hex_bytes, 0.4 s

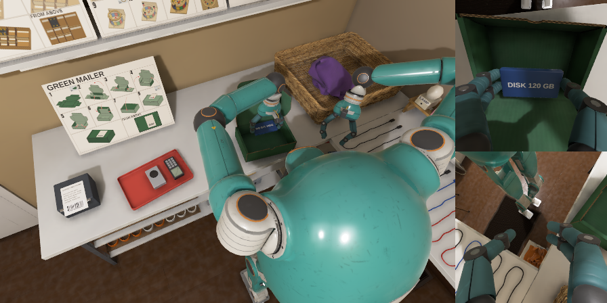R 414 790 601, -23 87 -44, -84 5 54, 51, tips 0 -35 146, 12 34 146, -12 33 146. L 169 843 695, 0 100 -1, -95 -1 -30, 94, tips 0 56 146, 12 -55 147, -12 -55 147. Base. Camera 936, 1 83 56, 100 -2 0

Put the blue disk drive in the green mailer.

80080080080080080098C80080080080080080080080080075B7FFAA98008008005E2800800800800800800800800800800800800
